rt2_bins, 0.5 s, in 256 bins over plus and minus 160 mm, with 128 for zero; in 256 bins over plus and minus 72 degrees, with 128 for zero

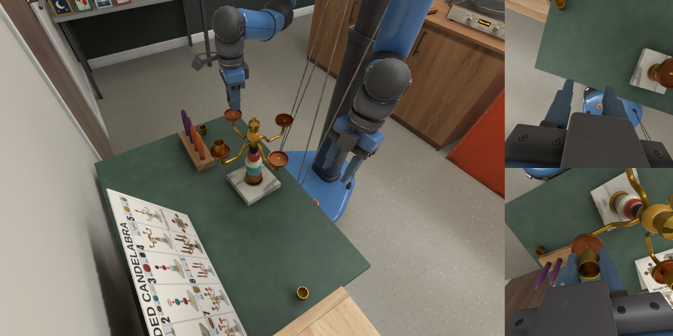R 489 42 1028, -1 0 -100, 21 98 0, 29. L 403 402 1031, 26 4 -97, 17 -98 0, 43. Base. Camera 783 640 1519, -33 -55 -77, -86 51 0

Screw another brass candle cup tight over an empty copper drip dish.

0 129 127 119 128 128 130 202 128 128 128 128 128 128 138 128 128 128
